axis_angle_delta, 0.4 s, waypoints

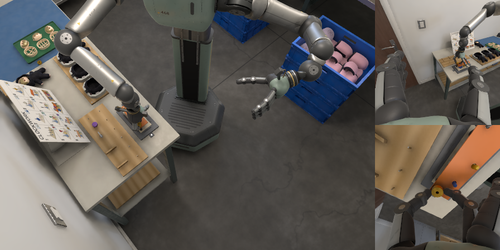R 477 -126 887, 1 -1 -100, -100 -8 -1, 24, tips 0 -21 145, 23 102 129, 0 20 147, -23 99 133. L 438 345 1270, 52 -82 -25, -86 -51 -10, 126, tips 0 76 145, 23 -74 147, 0 -74 147, -23 -74 147. Base. Camera 1005 275 2175, -41 -12 -91, -25 97 -1

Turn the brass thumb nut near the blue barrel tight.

right position: 0.0 0.0 0.0; rotation: -0.01 0.01 -1.00 11.5; gripper: 0.4; thumb: 0.0 1.2 -0.4; index: 0.0 -0.6 0.5; middle: 0.0 -1.9 -0.7; ring: 0.0 -0.2 0.2
left position: 0.0 0.0 0.0; rotation: 0.88 -0.47 0.05 0.1
base: 0.0 0.0 0.0
